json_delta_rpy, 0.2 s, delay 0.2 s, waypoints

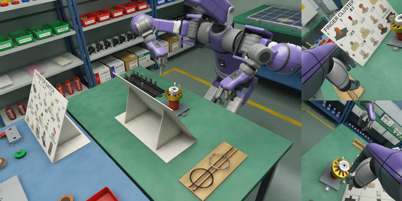R 463 -79 236, -1 0 -100, 0 100 0, 2, tips 15 34 124, 16 57 126, 7 44 63, -10 42 57. L 439 305 203, 0 0 -100, -90 43 0, 33, tips 15 -22 124, 24 -71 125, 6 -71 125, -10 -40 66. Base. Camera 1175 740 794, -49 -65 -58, -76 64 -7

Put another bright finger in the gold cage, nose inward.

{"right": {"position": {"x": -0.4, "y": 42.6, "z": -7.9}, "rotation": {"roll": 0.0, "pitch": -0.1, "yaw": -0.2}, "grip": 0.00, "thumb": {"thumb_x": 1.8, "thumb_y": 12.2, "thumb_z": -3.8}, "index": {"index_x": 2.0, "index_y": -11.3, "index_z": -3.9}, "middle": {"middle_x": 0.0, "middle_y": 1.0, "middle_z": -0.5}, "ring": {"ring_x": 0.0, "ring_y": 0.8, "ring_z": -0.9}}, "left": {"position": {"x": -0.1, "y": 0.3, "z": -0.1}, "rotation": {"roll": -0.1, "pitch": 0.0, "yaw": 0.0}, "thumb": {"thumb_x": -0.1, "thumb_y": 0.0, "thumb_z": 0.0}, "index": {"index_x": 0.1, "index_y": -0.5, "index_z": 0.0}, "middle": {"middle_x": -0.2, "middle_y": -1.2, "middle_z": 0.1}, "ring": {"ring_x": 0.0, "ring_y": 0.0, "ring_z": 0.1}}, "base": {"forward": 0.3, "left": 0.2, "turn_left": 0.0}}
